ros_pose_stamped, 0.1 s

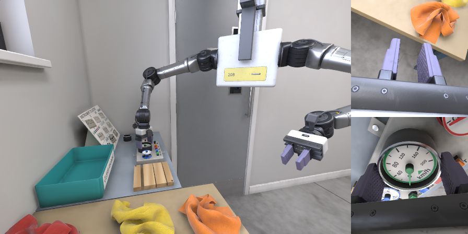R 342 -498 920, 0 -1 -100, -100 4 0, 84. L 481 205 1054, 75 -43 -50, -50 -87 0, 29. Base. Camera 1034 122 1292, -84 -49 -22, -50 87 -1
right_pose: {position: {x: 0.3423, y: -0.4985, z: 0.9200}, orientation: {x: 0.692, y: -0.722, z: 0.004, w: 0.002}}
right_gripper: {position: 0.0837}
left_pose: {position: {x: 0.4814, y: 0.2047, z: 1.0544}, orientation: {x: 0.837, y: -0.224, z: 0.482, w: 0.128}}
left_gripper: {position: 0.0287}
base: {forward: 0.0000, left: 0.0000, turn_left: 0.000}

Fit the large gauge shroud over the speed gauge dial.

right_pose: {position: {x: 0.3407, y: -0.4974, z: 0.9195}, orientation: {x: 0.692, y: -0.721, z: 0.001, w: 0.003}}
right_gripper: {position: 0.0738}
left_pose: {position: {x: 0.4811, y: 0.2053, z: 1.0544}, orientation: {x: 0.837, y: -0.224, z: 0.482, w: 0.128}}
